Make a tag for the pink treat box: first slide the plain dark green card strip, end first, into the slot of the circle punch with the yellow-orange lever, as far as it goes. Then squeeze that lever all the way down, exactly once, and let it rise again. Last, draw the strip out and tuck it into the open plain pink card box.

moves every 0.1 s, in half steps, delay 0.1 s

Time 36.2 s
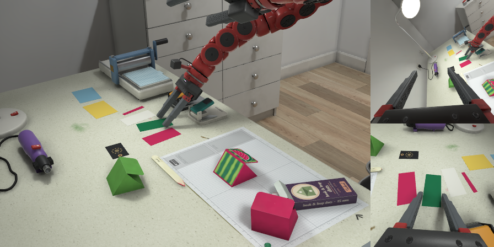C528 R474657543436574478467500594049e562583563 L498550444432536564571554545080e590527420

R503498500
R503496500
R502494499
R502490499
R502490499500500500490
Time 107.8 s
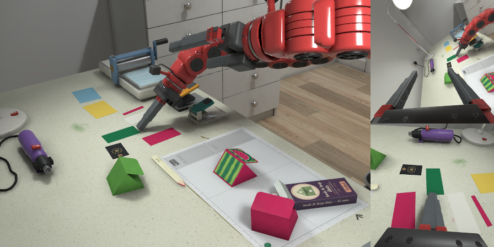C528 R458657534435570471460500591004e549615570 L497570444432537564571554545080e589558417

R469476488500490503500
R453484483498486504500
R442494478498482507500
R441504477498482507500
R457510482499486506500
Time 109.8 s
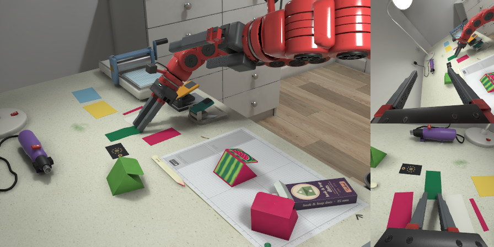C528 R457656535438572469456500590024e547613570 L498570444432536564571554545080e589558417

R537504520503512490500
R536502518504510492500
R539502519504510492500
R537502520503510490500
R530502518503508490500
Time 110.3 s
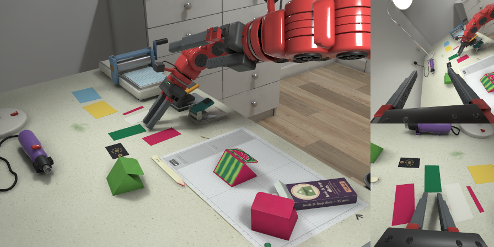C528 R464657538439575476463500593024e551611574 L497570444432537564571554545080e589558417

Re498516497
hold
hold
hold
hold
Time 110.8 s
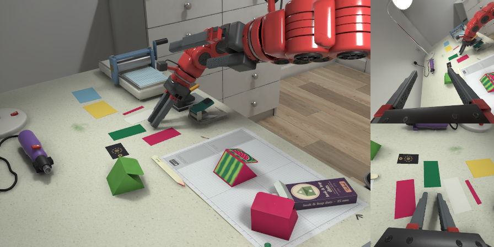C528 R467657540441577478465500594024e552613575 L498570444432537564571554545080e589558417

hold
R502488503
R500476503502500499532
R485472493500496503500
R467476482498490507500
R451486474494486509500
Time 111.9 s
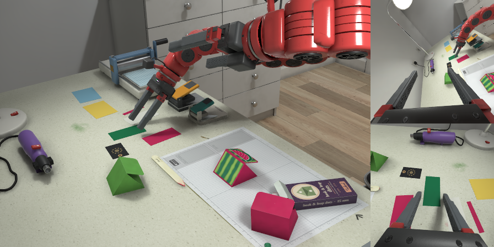C528 R455653534439572467453501589056e545612569 L497570444432537564571554545080e589558417

R495522496
R499518498
R500512500
hold
hold
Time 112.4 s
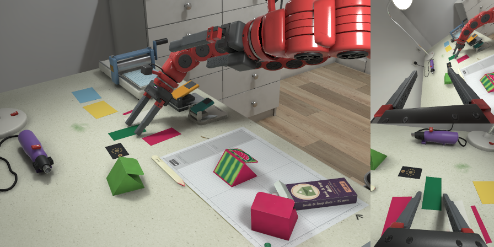C528 R453657533438571466452500588056e544614567 L498570444432536564571554545080e589558417

hold
hold
hold
R503504500502500499497
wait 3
R501504502502502499497
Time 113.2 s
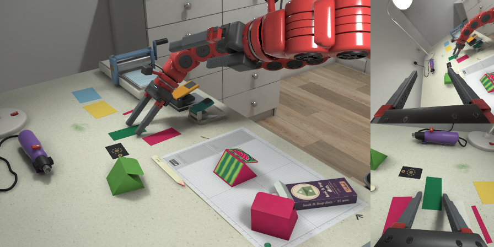C528 R453657533438570466452500588053e544614567 L498570444432536564571554545080e589558417

hold
R500504503502502499497
R500504503500500500500
hold
hold
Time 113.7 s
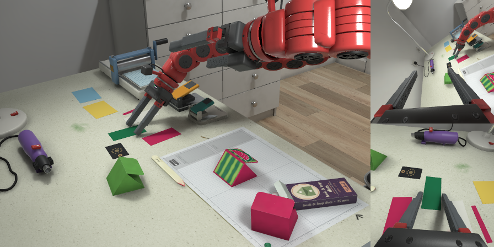C528 R453657533438571466452500588050e544614567 L498570444432536564571554545080e589558417

hold
hold
R511506505502502496500
R518506507504502495500
R523506508504502492500
R524506509504502492500
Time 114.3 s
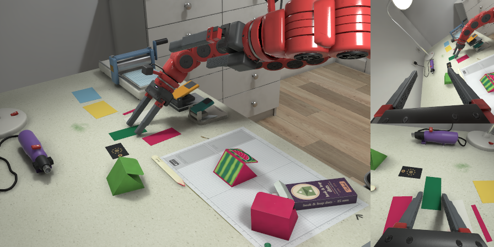C528 R454657533438571467453500588050e545614568 L498570444432536564571554545080e589558417

R525506511504504492500
R525506511
R527506513502506493500
R525506514502506493500
R523506515504506492500
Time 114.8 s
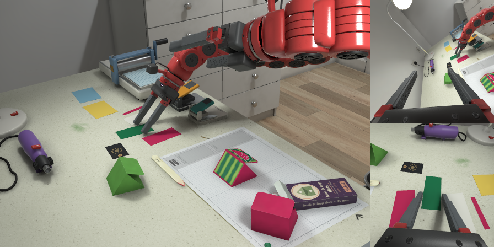C528 R459657535440574469455500589050e547613570 L498570444432536564571554545080e589558417

R522506513502506493500
R523506515502506493500
R525506514502508493500
R526506515502508493500e506504505 Le496498501
R526506515502508493500e509506506
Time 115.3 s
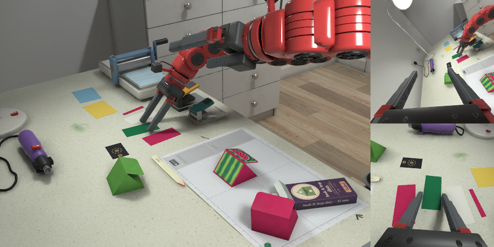C528 R463657537441576473459500591050e550612573 L498570444432536564571554545080e589558417

R523506515502508493500
R522506516502508493500
R523506515502506493500
R525506517502506493500
R525506514502506493500
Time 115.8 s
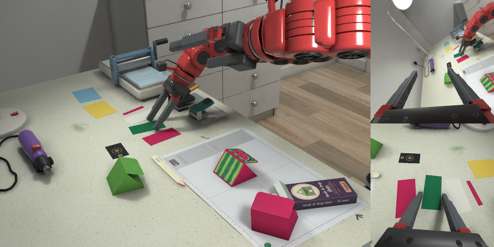C528 R467657539442578477463500593050e552612575 L498570444432536564571554545080e589558417

R522506513502508493500
R515506511
hold
hold
hold
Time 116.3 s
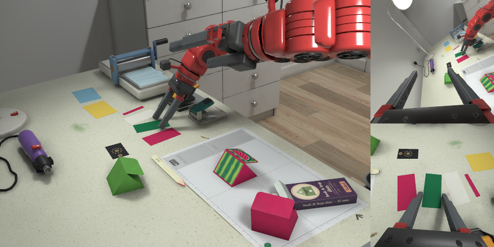C528 R471657541444580480467500594050e553612577 L498570444432536564571554545080e589558417

hold
R502502503500500497506
hold
R502500503
hold
R501492504502500496500
R499484506505502489500
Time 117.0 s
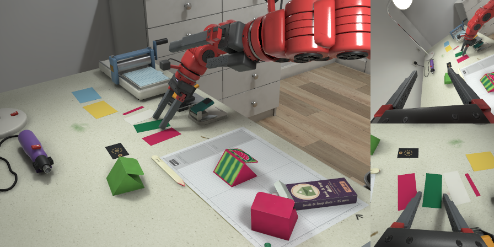C528 R471657541445581480467500594055e553611577 L498570444432536564571554545080e589558417

R500482503507500480500
R501486502511500467500
R503492498515500459500
R503494498516500454500
R506498498517502453500
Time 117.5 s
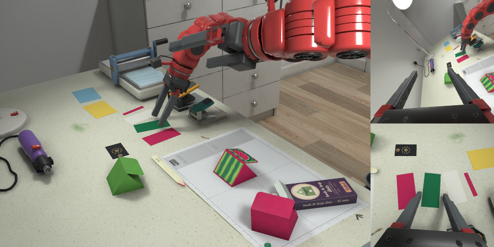C528 R470655542457589485467500594056e545605570 L497570444432537564571554545080e589558417

R509498498517502453500
R514498495515500459500
R517498493512498466500
R514496495510498480500
R506494498507498490500
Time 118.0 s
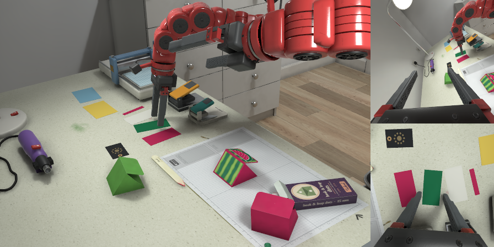C528 R471655542486599494468501595056e530591549 L497570444432537564571554545080e589558417

hold
R501498502
hold
hold
R502504503
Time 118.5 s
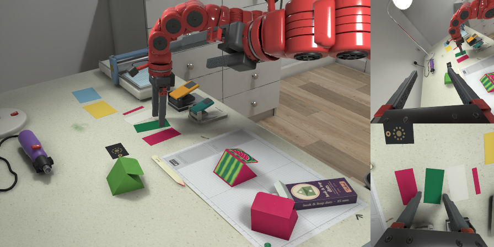C528 R472655541491600497467500594056e528588545 L497570444432537564571554545080e589558417

R502512503
R502518503
R504518502
R503512500
hold
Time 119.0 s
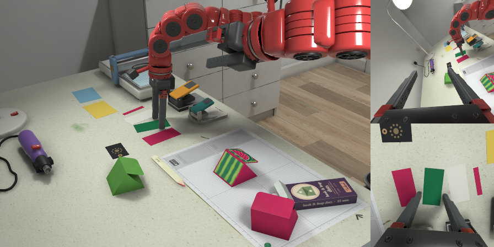C528 R472658542490599497467500594056e528589545 L497570444432537564571554545080e589558417

hold
hold
hold
R503502500500500500497
hold
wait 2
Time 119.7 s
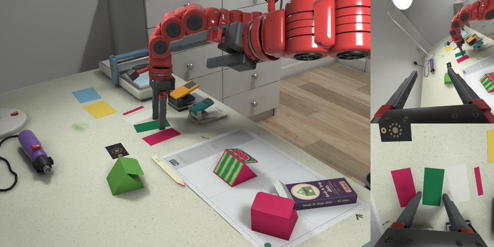C528 R472658542490599497467500594056e528590545 L498570444432536564571554545080e589558417

R503502500500500500497
hold
R503502500500500500497
hold
R503502500500500500497
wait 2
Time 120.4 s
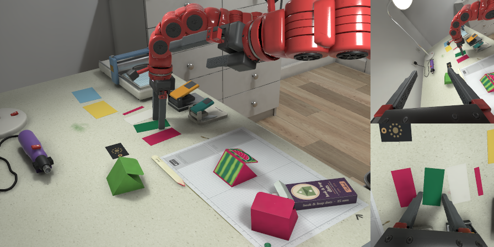C528 R472658542490599497467500594050e528590545 L498570444432536564571554545080e589558417

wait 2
R504500499
R504498499
hold
R503496500
R503494500
R503492500
R503492500
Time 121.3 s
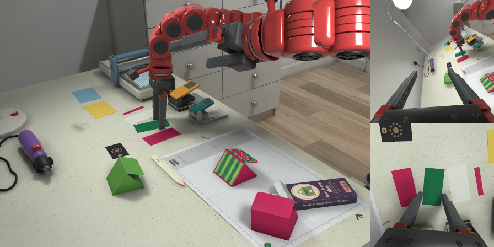C528 R472658542490599497467500594050e528590545 L497570444432537564571554545080e589558417

R503492500
R501492502
R501492502
R501492502
R503490500
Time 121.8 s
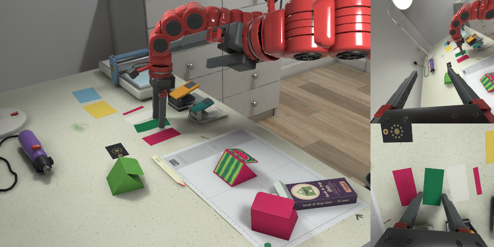C528 R472657542490599497467500594050e528589546 L497570444432537564571554545080e589558417

R503490500
R503490500
hold
hold
hold
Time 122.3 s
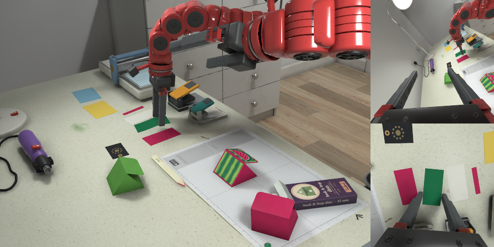C528 R472655542490599497467500594050e528588546 L497570444432537564571554545080e589558417

hold
R503490500 L503490500
R503476500e496478495 L503476500e497472500
R502458499e496460495 L503456500e497454500
R503440500e496442495 L504438502e497438500
R503430500e495436496 L504430502e497430500
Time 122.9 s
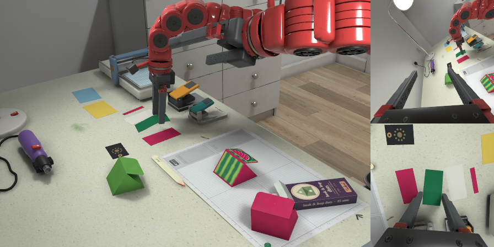C528 R472652542490599497467500594050e528586546 L497567444432536564571554545080e589555417

R501430502e495434496 L504430502e497430500
R503434500e495436496 L503434500e497432500
R503436500e496436495 L503434500e496434501
R503438500e496440495 L503438500e496436501
R503444500e496446495 L504444502e496444501
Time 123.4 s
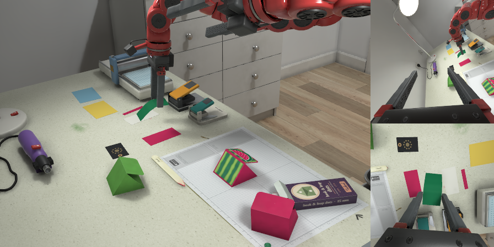C528 R472639542490599497467500594050e528573546 L497554444432537564571554545080e589542417

R503450500e496450495 L504448502e497448500
R503454500e496450495 L504452502e497452500
R503460500e496454495 L503460500e497458500
hold
hold
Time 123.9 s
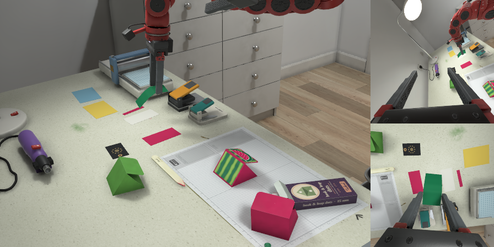C528 R472629542490599497467500594050e528563546 L497544444432537564571554545080e590532417

hold
hold
L502496503
hold
L504496502
